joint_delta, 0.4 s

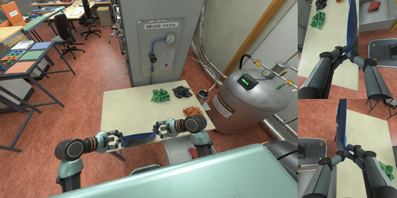R joints -24 1 142 36 -95 5, 325 -103 1010, 29 58 -76, 94 0 35, 0, tips 0 -5 146, 12 6 148, -12 4 146. L joints -24 0 141 36 -95 4, 327 102 1009, 29 -58 -76, -93 0 -36, 0, tips 0 4 145, 12 -2 146, -12 -2 147. Torso joints 825. Base. Head -12 52. Camera 124 -15 1579, 60 -13 -79, -21 -98 0

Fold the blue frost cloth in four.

R465473446464478488500t500526484i500477488m500482490 L466481446473479491500t500477486i500517490m500521488 B500500500 E501500
